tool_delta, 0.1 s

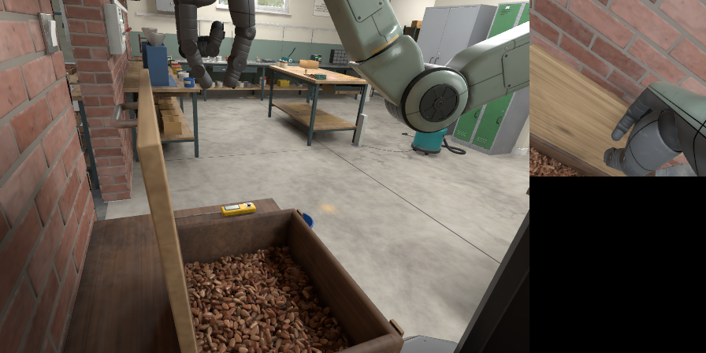R -62 58 437, 5 100 -3, -95 4 -30, 5, tips 20 39 149, 21 74 150, 8 52 90, -14 49 80. Camera 568, 3 43 90, 100 -6 0

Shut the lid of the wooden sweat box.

R513540485504496497501t500500500i500500500m500500500r500500500
